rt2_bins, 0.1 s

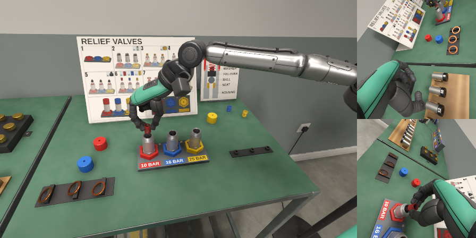R 500 -99 122, 0 0 -100, 42 91 0, 10, tips 15 33 124, 23 58 125, 6 58 125, -10 43 56, -22 42 51. L 521 361 152, 0 0 -100, -51 86 0, 13, tips 17 -27 107, 17 -67 108, 6 -43 74, -10 -41 66, -22 -40 59. Base. Head -22 31. Camera 150 -33 432, 71 -32 -63, -37 -93 6

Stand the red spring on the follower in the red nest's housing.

0 127 128 126 128 128 128 255 128 128 128 128 128 128 128 128 128 128 128 128 128 128 128 128 128 128 128 128 128 220 128 128 128 128 128 128 128 128 128 128 128 128 128 128 128 128 128 128 128 128
